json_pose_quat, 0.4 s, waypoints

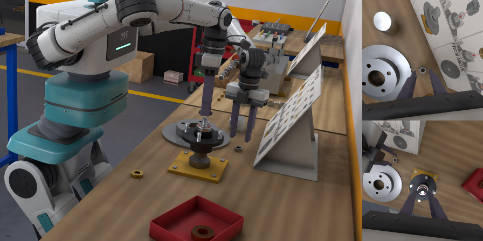R 431 -36 187, 0 0 -100, 18 -98 0, 39. L 511 155 55, 0 0 -100, 97 -23 0, 42. Base. Camera 733 -1310 625, -26 90 -35, 94 31 10
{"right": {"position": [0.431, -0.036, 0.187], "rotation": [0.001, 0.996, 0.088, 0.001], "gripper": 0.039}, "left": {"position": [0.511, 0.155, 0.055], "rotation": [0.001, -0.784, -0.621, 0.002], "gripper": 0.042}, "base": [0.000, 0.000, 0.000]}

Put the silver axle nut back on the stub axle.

{"right": {"position": [0.431, -0.036, 0.177], "rotation": [0.001, 0.996, 0.088, 0.002], "gripper": 0.025}, "left": {"position": [0.511, 0.154, 0.052], "rotation": [0.001, -0.771, -0.637, 0.002]}}
